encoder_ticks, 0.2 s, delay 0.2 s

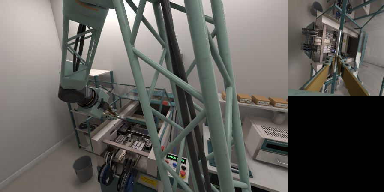R joints -13 14 124 -65 44 30, 693 -67 513, 38 -56 -73, 40 -62 68, 11. Torso joints 298. Base. Head -35 22. Camera 56 157 905, 76 -53 -38, -57 -82 0
1900,2210,3464,1310,2553,2387,11,298,0,0,2048,1649,2299

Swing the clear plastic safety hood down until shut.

1879,2298,3524,1181,2525,2590,0,298,0,0,2048,1649,2299
